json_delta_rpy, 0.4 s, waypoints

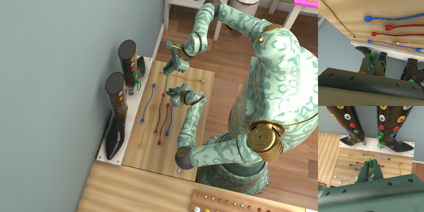R 480 -69 311, 53 21 -82, 36 -93 0, 14. L 459 -86 112, 68 -44 -59, 44 88 -15, 12. Base. Camera 348 730 1459, 9 -47 -88, -97 -22 2

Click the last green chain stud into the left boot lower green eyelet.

{"right": {"position": {"x": 17.1, "y": 0.5, "z": -31.0}, "rotation": {"roll": 0.2, "pitch": -0.3, "yaw": 6.0}, "grip": 0.00}, "left": {"position": {"x": 27.7, "y": 43.3, "z": 9.2}, "rotation": {"roll": -19.0, "pitch": 23.6, "yaw": 28.2}, "grip": 0.00}}
